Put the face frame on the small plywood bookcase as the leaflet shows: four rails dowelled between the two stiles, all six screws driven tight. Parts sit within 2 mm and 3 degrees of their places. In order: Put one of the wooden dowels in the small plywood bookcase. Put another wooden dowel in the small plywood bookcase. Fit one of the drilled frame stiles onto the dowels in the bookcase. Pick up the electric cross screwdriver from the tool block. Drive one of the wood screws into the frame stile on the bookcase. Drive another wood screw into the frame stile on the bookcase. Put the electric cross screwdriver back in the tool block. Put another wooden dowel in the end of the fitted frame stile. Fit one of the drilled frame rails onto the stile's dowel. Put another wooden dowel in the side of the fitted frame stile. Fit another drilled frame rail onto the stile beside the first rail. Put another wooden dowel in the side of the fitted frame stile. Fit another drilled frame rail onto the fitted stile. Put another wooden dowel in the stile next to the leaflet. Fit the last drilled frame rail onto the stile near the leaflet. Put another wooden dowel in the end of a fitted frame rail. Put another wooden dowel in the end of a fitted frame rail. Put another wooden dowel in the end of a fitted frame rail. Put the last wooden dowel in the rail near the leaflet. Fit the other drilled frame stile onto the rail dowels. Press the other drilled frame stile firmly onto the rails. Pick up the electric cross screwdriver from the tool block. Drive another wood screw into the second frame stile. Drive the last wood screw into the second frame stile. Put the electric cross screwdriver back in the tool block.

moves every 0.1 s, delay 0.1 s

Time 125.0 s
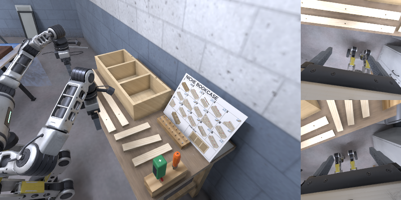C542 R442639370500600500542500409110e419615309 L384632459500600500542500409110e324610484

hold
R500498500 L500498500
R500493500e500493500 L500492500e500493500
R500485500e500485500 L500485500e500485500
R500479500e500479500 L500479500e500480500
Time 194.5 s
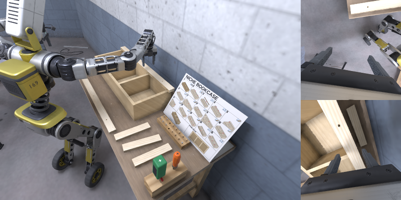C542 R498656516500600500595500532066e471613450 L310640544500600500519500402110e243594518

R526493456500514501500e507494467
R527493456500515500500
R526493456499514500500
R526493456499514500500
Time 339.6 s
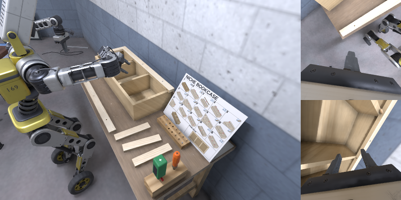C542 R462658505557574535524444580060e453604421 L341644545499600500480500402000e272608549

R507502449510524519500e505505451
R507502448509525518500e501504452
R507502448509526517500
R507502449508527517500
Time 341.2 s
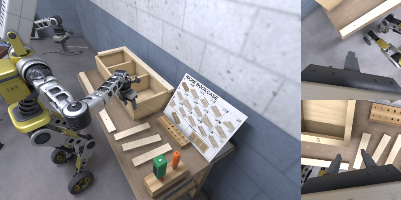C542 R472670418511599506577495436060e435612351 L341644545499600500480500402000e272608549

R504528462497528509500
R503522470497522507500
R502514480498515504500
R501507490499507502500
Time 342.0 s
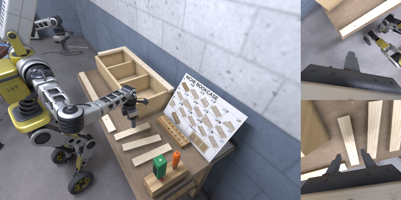C542 R474682402500600499544499410060e431613347 L341644545499600500480500402000e272608549

hold
R501505501
R501511501
R501521501501499500500
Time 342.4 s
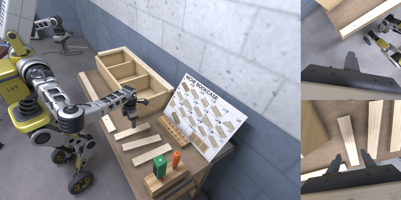C542 R474684402500600499544499410060e431613347 L341644545499600500480500402000e272608549

R501530500
R500531500
R500527500
R500522500
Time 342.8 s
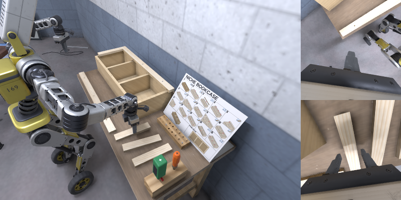C542 R475696403499600500545500411060e434613349 L341644545499600500480500402000e272608549

R500518500
R500513500
R500509500
R500505500
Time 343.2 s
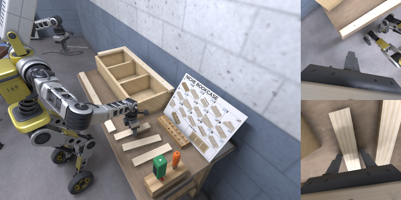C542 R475703402500600500545500411060e436614351 L341644545499600500480500402000e272608549

R500502500
hold
hold
R500500500500500500460
R500500500500500500460
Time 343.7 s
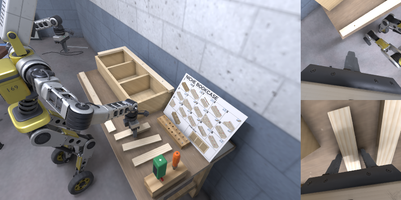C542 R475704402500600500545500411060e436615352 L341644545499600500480500402000e272608549

R500499500500500500460
R500499500500500500490
R500500500500500500490
R500500500500500500490
hold
R500497500 L506500500500504500500
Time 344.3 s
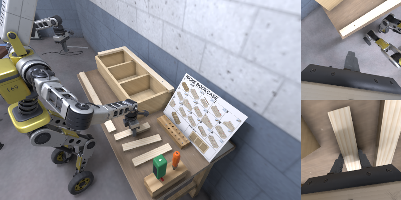C542 R475704402500600500545500411044e436615352 L341644545499600500480500402000e272608549

R500493500 L515500499500509500500
R500483500 L529500498500516500500
R500473500 L542500498500523500500
R500463500500501500500 L549500498500527500500
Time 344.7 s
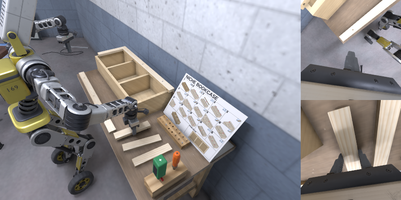C542 R475697402500600500545500411044e434614350 L353644544499600500458499409000e284606554

R500455501 L552500497500529499500
R500451500500501500500 L552500497500529499500
R500450500500501500500 L553500497500529499500e550496501
R499455506500502500500 L552500497500529499500e548495497
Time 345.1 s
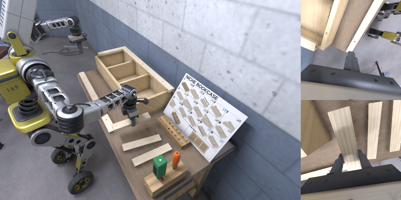C542 R475676402500600500544500410044e430612346 L376644543499600499423499436000e307605556

R498462515 L549500498501528499500
R496475528499501501500 L539501499501522499500
R494487540500501501500 L526500499500514499500
R493495547500501500500 L513500500500507500500
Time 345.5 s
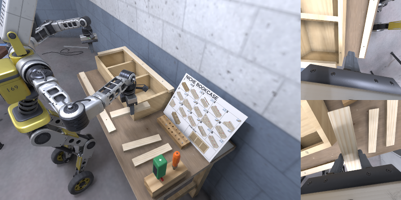C542 R473665411500600500542500409044e433612349 L392645542500600500407500462000e322604554

R492498550500502500500
R492500551
R493500550500501500500e523498537 L500500501500500499500e500500500
R493500550501501499500e520496539 Le500499500
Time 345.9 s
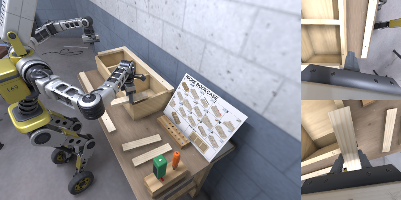C542 R470664433499600500540500408044e445613363 L394645542499600500406499466000e325604553

R493499550501501499500
R492500550500501500500
R492500551500501500500
R492500551501501500500
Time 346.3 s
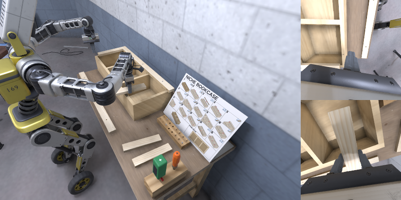C542 R466664455500600499538500408044e453612382 L394645543500600500406500466000e325604554

R493500550501502500500
R493500550
R492499550500501499500e499498549
R492499550500501499500e495496549
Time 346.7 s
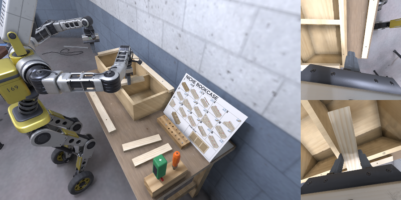C542 R463664477500600500536500407044e455612403 L394645543500600500406500466000e325604554

R492498550501501500500e492497550
R493498549501501500500e488497547
R493497546501501499500
R495497536500501499500
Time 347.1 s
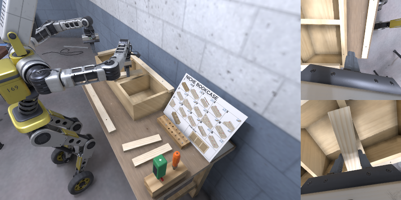C542 R459663501500600500534500406044e450611430 L394645543500600500406500466000e325605553

R497498525
R499499513
R500500504501500500500
hold
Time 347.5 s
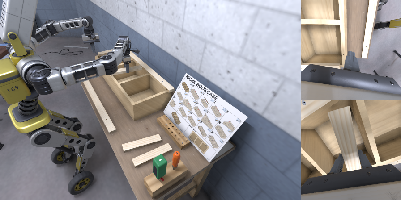C542 R458663508500600500534500406044e447610437 L394645543500600500406500466000e325604553

hold
hold
B500500508
B500500525
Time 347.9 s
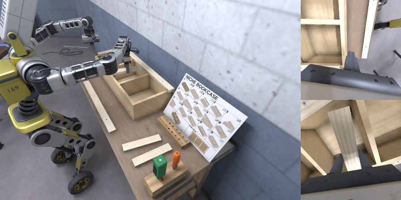C542 R458663509500600500534500406044e447610437 L394645543500600500406500466000e325604553

R499499501 L499500501 B500500543
R498499502 L498500501 B500500553
B500500554
B500500546
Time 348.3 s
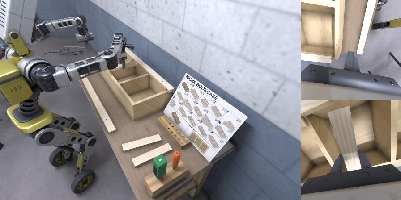C542 R447663525500600500546500411044e445610450 L379645550500600500411500454000e311604552

B500500530
R501500499
R502500498 L502500499
hold
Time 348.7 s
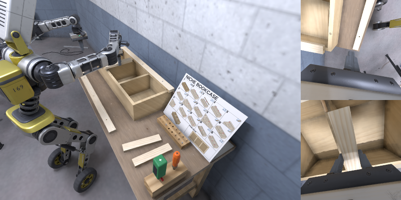C542 R440663533500600500552500415044e443610461 L370645553500600500415500447000e299605549

hold
L499500501
hold
hold
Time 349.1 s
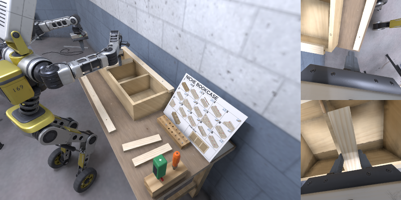C542 R440663532500600500552500415044e444610460 L371645553500600500415500448000e300605549

L506503501
R499500501 L515506502
R498500501 L527511504e524499497
L536516506
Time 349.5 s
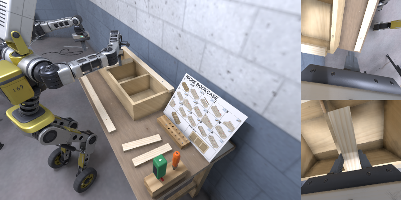C542 R440663532500600500552500415044e444611460 L375646553500600500415500448000e303605549

L542519507
R500501500 L545520507
L544519507
L540517506
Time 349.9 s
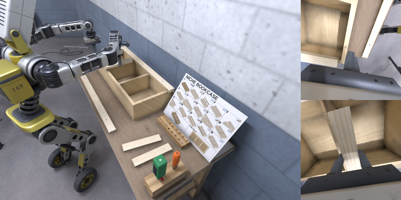C542 R440663532500600500552500415044e443610460 L393654557500600499415499448000e321607545

L530512505
L520508503
L509504502
hold
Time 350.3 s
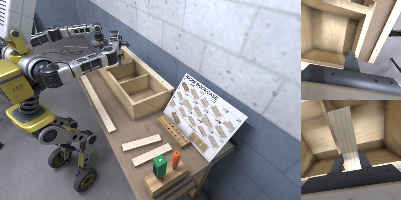C542 R440663532500600500552500415044e443610460 L405659558500600500415499448000e336609537

hold
L500500500
R500500501 L501501500
R498501504 L500507500
R495503508500499500500 L499514499
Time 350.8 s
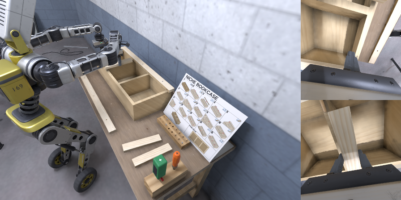C542 R440663533500600500552500415044e443610460 L405659559500600500415500448000e336609537

R493506513 L499522499
R492508517 L498528499
R493509515500500501500 L497527499
R495509511 L496522498
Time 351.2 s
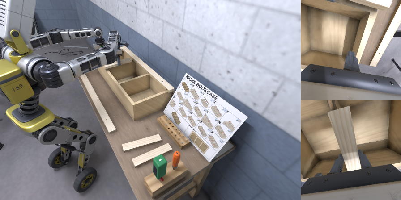C542 R437666538500600500553500415044e438611466 L405668558500600500415500448000e336614538

R499506506500500500500 L496513496e495502504
R501504502 L495505497e492500504
L497500499e495501502
Le499501500
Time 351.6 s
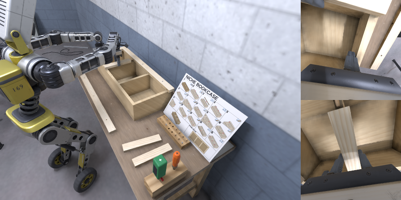C542 R436669541499600500553500415044e435613469 L403675557500600500415500448000e333617539

L500501499
hold
hold
hold
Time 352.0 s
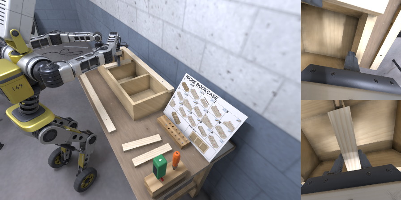C542 R436669541499600500553500415044e435613469 L402675557500600500415500448000e333617539

R500500500
R501501501
R502502501
R503503502
R505504503
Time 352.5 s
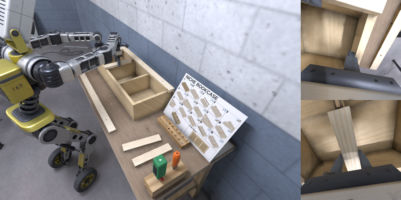C542 R436669541500600500553500415044e435613469 L402675557500600500415500448000e333617539

R506505504
R506505504
R507504504
R508504504
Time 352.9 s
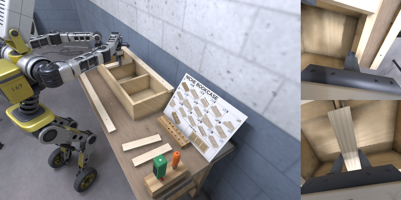C542 R438669542499600499552500415044e432613471 L402675557500600500415500448000e332617539

R507504504
hold
R506504503
hold
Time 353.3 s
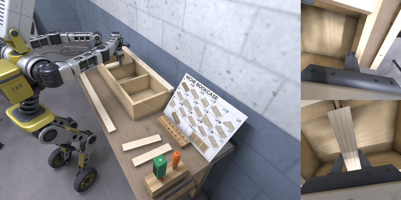C542 R439669543498600499552500415044e431613472 L402675557500600500415500448000e333617539

hold
hold
R501501501500500500500
hold
hold
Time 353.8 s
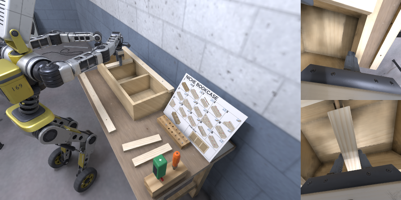C542 R439669543498600498552499415044e431613472 L402675557500600500415500448000e333617539

hold
R500500500
hold
hold
hold
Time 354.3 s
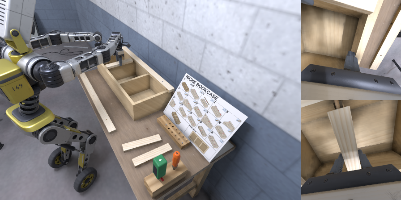C542 R439669543498600499553500415044e431613472 L402675557500600500415500448000e333617539

R500500501500500500514
R500500500500500500512
R500500500
hold
R499500500
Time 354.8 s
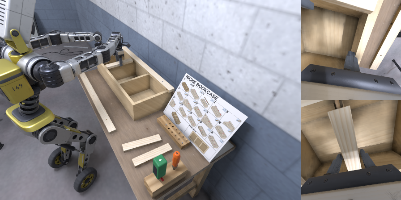C542 R439669543498600499553500415056e431613472 L402675557500600500415500448000e333617539

R496501497501500499500
R490501492
R480500486
R472498481500500500500
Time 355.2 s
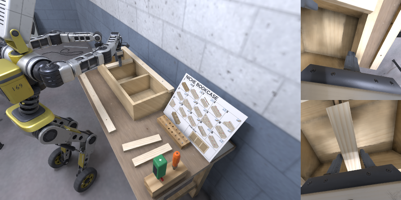C542 R437669541500600500553500415056e434613469 L402675557500600500415500448000e333617539

R468498479
R467499479500500500500
R466500480e509497490
R468500481
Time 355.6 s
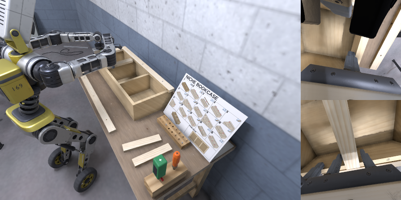C542 R424669533500600500553500415056e441614463 L402675557500600500415500448000e333617539

R475500484
R482500489
R491500495
hold
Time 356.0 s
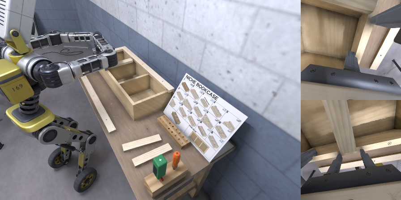C542 R413669526500600500553500415056e443613460 L402675557500600500415500448000e333617539

hold
R500500500500500500460
R500500500500500500460
R500500500500500500460
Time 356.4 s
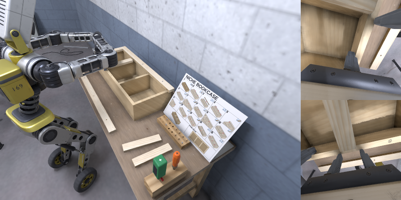C542 R412669525500600500553500415038e443613461 L402675557500600500415500448000e332617539

R500500500500500500477
hold
hold
hold
R502500501
